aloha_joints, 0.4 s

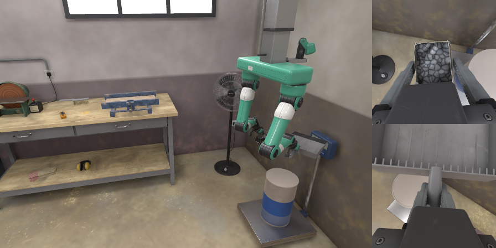R joints -23 -40 136 1 -49 -2, 221 -100 847, 66 30 -69, 42 -91 0, 22. L joints 35 -25 111 19 -51 -32, 260 307 753, 62 12 -78, 19 -98 0, 71. Torso joints 284. Base. Camera -928 -1163 1682, 28 87 -41, 95 -32 -1
[0.617, -0.435, 1.942, 0.333, -0.898, -0.552, 0.89, -0.406, -0.700, 2.366, 0.020, -0.860, -0.030, 0.27, 0.284, 0.000, 0.000, 0.000]

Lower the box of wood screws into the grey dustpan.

[0.621, -0.438, 1.968, 0.330, -0.921, -0.547, 0.83, -0.414, -0.705, 2.385, 0.014, -0.864, -0.020, 0.01, 0.240, 0.000, 0.000, 0.000]
